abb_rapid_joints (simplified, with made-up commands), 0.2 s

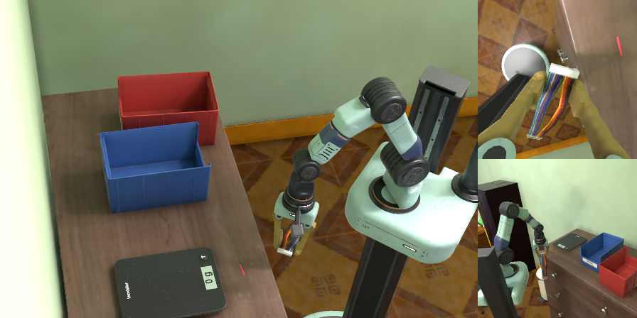R joints 41 18 127 14 31 -64, 272 -149 1000, 15 3 -99, 20 -98 0, 29. Torso joints 810. Camera 1314 228 2385, -62 -31 -72, -51 85 7
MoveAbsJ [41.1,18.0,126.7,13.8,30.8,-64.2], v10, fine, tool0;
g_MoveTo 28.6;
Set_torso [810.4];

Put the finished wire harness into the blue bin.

MoveAbsJ [39.3,19.2,129.7,12.2,24.4,-45.1], v80, fine, tool0;
g_MoveTo 0.1;
